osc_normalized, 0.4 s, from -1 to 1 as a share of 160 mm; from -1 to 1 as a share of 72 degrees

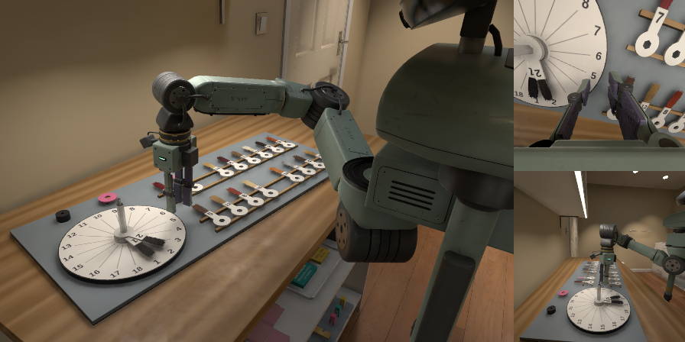R 646 33 69, 4 1 -100, 11 -99 0, 30. Base. Camera 120 564 518, 46 -76 -45, -85 -53 3

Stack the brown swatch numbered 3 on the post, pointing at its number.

[0.092, -0.739, 0.003, -0.001, 0.024, -0.046, 0.50, 0.000, 0.000, 0.000]
